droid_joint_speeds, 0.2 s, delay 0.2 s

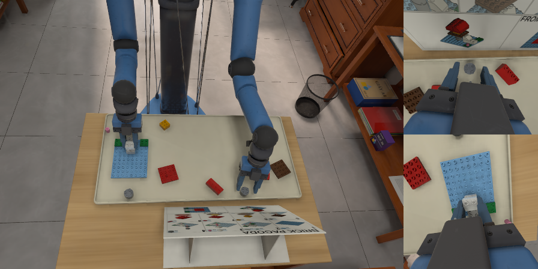R joints -4 -2 114 -1 -95 5, 479 -191 62, 30 0 -96, -2 -100 0, 31. L joints 4 23 78 6 -79 -16, 662 229 56, 39 -8 -92, -21 -98 0, 52. Torso joints 691. Base. Camera 986 -70 949, -52 14 -84, 8 99 12

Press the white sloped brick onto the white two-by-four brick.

[0.00, 0.00, -0.02, 0.00, 0.02, 0.00, 0.99, 0.00, 0.00, 0.00, 0.00, 0.00, 0.00, 0.45, 0.000, 0.000, 0.000, 0.00]
